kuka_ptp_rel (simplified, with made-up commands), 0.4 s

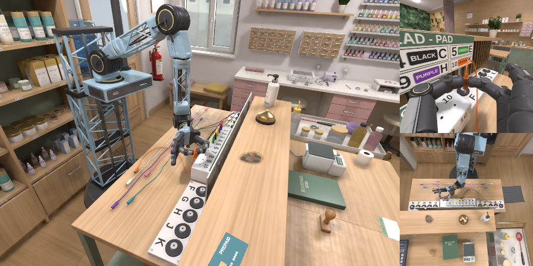R joints -8 58 -4 121 -134 85 -89, 772 -134 144, 77 -64 -4, -64 -77 0, 3, tips 0 -15 158, 30 95 176, 0 12 160, -30 95 176. Torso joints 591. Camera 1168 -727 682, -46 72 -52, 83 56 4

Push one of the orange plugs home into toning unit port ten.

PTP_REL {A1 -0.88, A2 2.33, A3 1.35, A4 -2.58, A5 1.75, A6 1.08, A7 -1.14}
GRIP(0.0)
